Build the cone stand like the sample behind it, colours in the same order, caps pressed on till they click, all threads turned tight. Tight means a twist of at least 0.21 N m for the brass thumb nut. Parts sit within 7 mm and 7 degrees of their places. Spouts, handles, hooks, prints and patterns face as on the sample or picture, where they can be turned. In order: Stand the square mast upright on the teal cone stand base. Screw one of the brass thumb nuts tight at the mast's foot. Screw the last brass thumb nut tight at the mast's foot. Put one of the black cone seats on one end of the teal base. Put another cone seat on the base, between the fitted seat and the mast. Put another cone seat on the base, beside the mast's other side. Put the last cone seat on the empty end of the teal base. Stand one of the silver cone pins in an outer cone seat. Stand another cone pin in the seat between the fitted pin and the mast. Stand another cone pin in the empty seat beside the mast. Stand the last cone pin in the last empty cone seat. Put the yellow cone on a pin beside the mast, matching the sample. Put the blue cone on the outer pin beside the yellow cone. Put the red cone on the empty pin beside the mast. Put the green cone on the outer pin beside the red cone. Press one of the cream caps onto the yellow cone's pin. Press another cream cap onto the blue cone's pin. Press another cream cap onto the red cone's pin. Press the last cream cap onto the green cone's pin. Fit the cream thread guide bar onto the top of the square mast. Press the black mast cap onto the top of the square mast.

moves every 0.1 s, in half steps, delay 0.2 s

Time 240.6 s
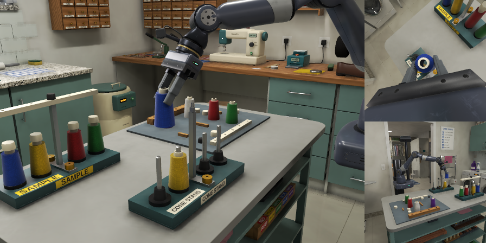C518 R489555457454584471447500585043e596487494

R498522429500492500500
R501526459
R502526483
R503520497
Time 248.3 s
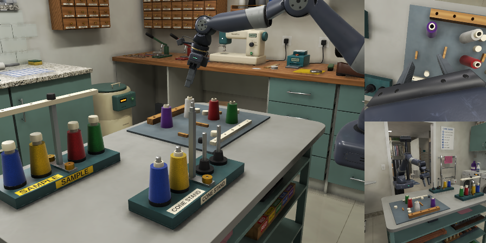C518 R509569584473596506519500598061e598492543

R566510600499514494500
R568522597499514494500
R565540586501514494500
R555558569501512496500
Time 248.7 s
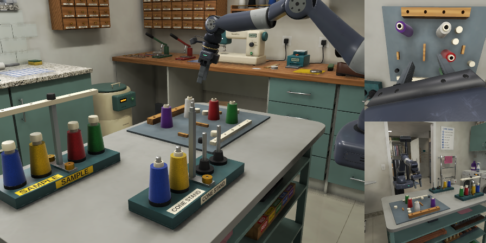C518 R525571609478597507532500595061e604496556

R539566546500508498500
R524564523
R512548509500502500500
R505532503
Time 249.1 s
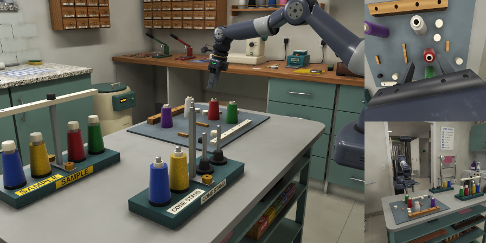C518 R535582622481598508539500592061e605500562

R502514500
hold
hold
hold
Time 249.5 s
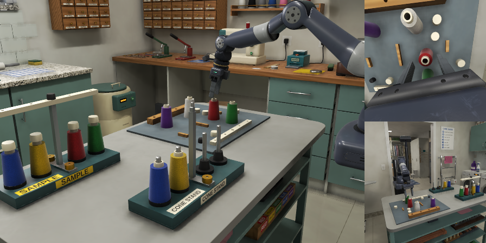C518 R536590623482598508540500592061e605503564

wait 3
R501498498
hold
R500500498
hold
hold
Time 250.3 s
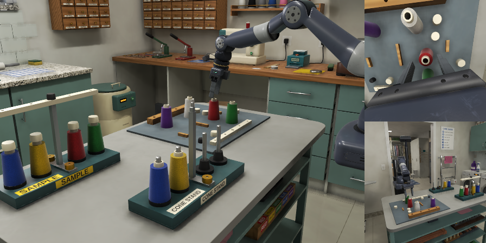C518 R536590623482598508540500592061e605503564

R501506498
R501516498
R502530500
R502538500
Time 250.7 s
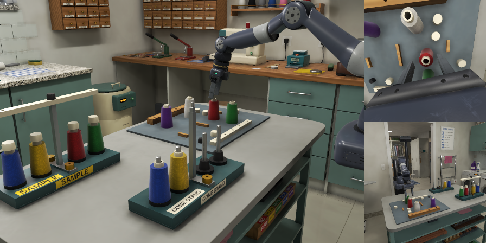C518 R536592623482598508540500592061e604504564

R502540500
R502532500
R502520500
R502510500
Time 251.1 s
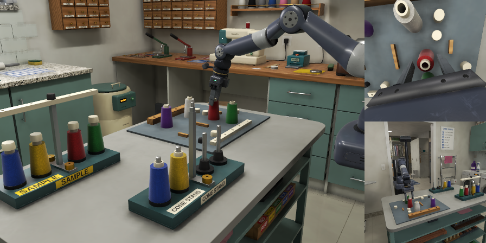C518 R536600623482598508540500592061e603507565

R501504498
hold
hold
R502498500500500500460
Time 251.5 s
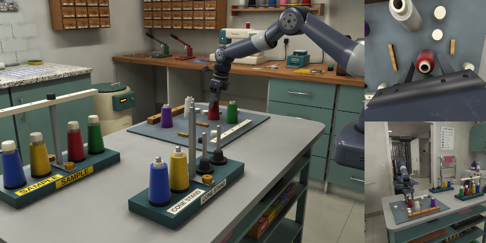C518 R536602623482598508540500592061e603508566

R502498500500500500460
R502498500500500500460
R502498500500500500460
R502498500500500500460
R502498500500500500490
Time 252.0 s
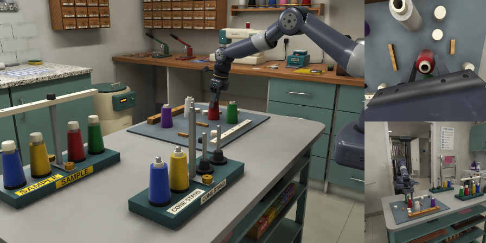C518 R536602623482598508540500592045e603508566

R502498500502500500490
R502498500502500500490
R502498500500500500500
hold
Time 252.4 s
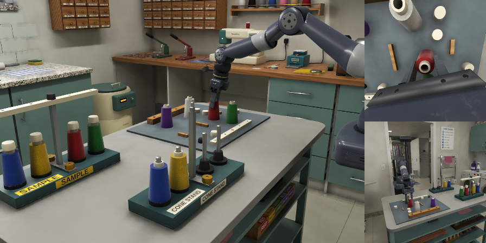C518 R536602623482598508540499592044e603508565

hold
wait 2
R501488498
R501476494
R498460476500496500500
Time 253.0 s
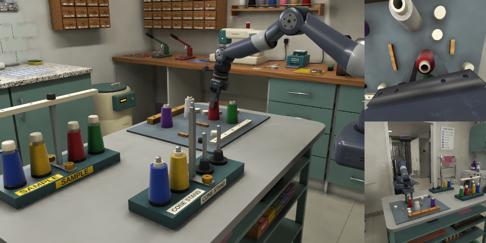C518 R536602623482598508540500592044e603508566

R495452454500494500500
R492448428500490500500
R491452408500486500500
R490458396500482500500
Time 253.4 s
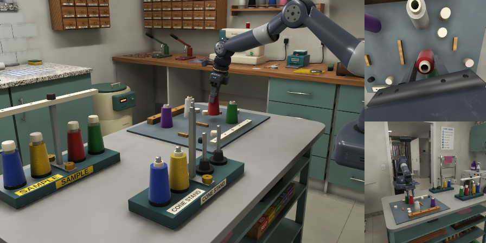C518 R535592613481598507535500594044e604498559

R487464392498480500500
R486466388498478500500
R488466388500476500500
R489468390500474500500
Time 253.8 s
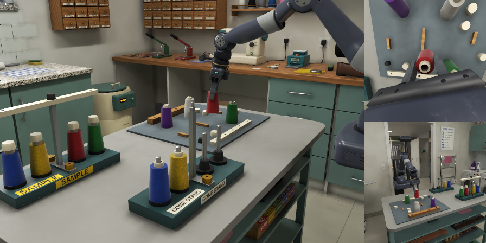C518 R532585593481598505523500597044e605489549

R489468390500474500500
R489468392498474499500
R489468390498474500500
R489468390500472500500
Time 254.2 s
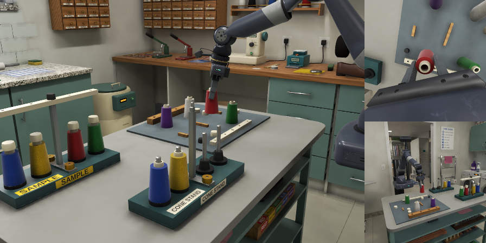C518 R529578568480598502504499600044e608481537

R489468390500472500500
R489466390498472500500
R489468392498472500500
R489468390500474500500
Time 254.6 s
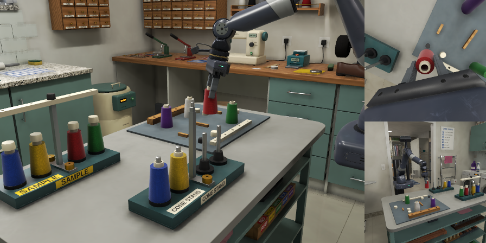C518 R525570541481598497480500598044e610475523

R489468390500474500500
R489468392500474500500
R489468392498476500500
R489468390498478500500
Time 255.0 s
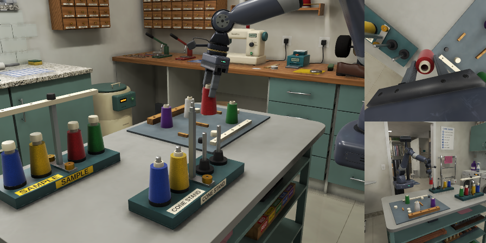C518 R523565520482598494463499593044e611474516

R489470392500480500500
R489474392500480500500
R490480396498482500500
R491492410498488500500
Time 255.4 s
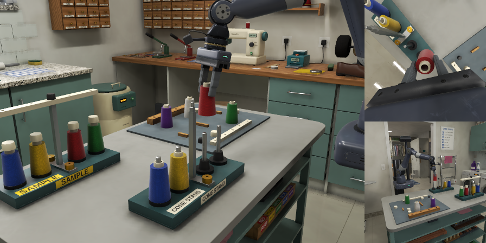C518 R519558492484598491447499585044e609475505

R493506428498492500500
R496520456498494500500
R500526482
R503522495
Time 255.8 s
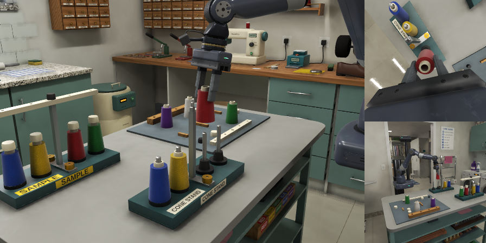C518 R517558477484598489441500581044e607477499

R502514501
hold
R502500501
hold
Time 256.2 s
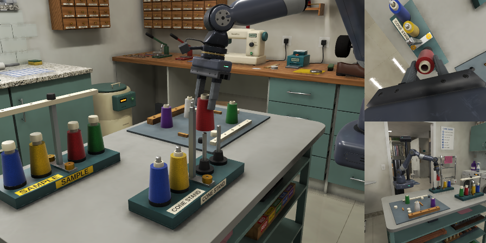C518 R517563475484598488440500580044e605478498

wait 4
R503498503
hold
hold
hold
R502506501
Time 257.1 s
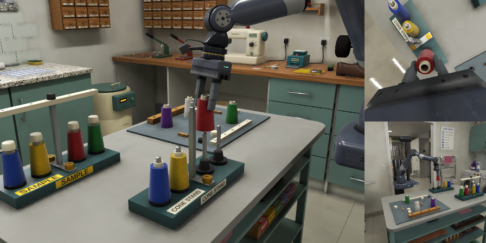C518 R517563476484598488440500580044e605478498

R502514501
R502518501
R500516502
R500516502
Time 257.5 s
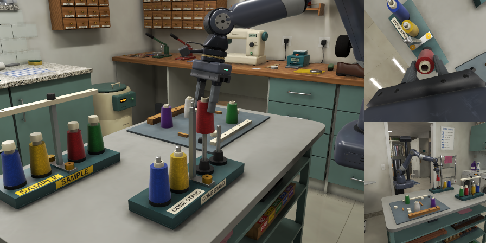C518 R517566476484598488440500580044e604479498

R502516501
R502508500
R502502500
hold
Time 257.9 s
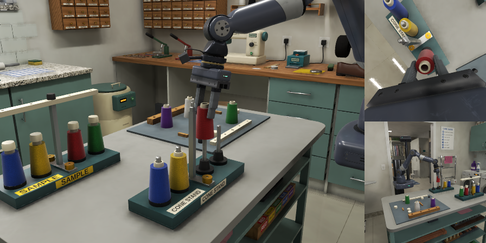C518 R517569476484598488440500580044e603480498

hold
R502518501
R502538501
R502550501
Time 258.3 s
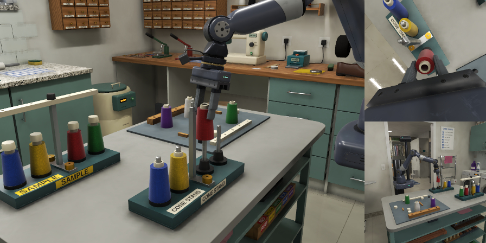C518 R517570476484598488440500580044e603480498

R502548501
R502548501
R502548500
R502546500
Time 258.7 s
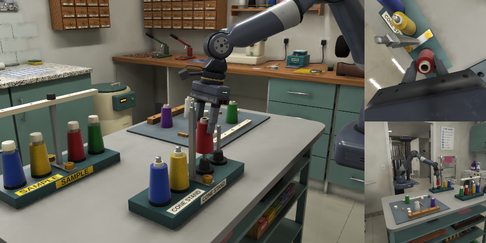C518 R517581476484598488440500580044e600483497

R504544501
R502532501
R502520501
hold
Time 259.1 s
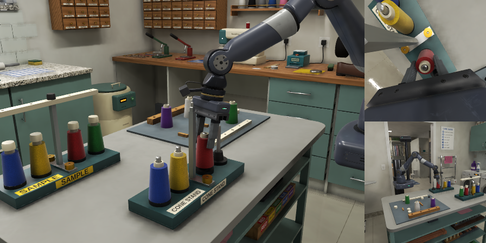C518 R517592476484598488440500580044e595488497

hold
hold
R502500500500500500511
hold
hold
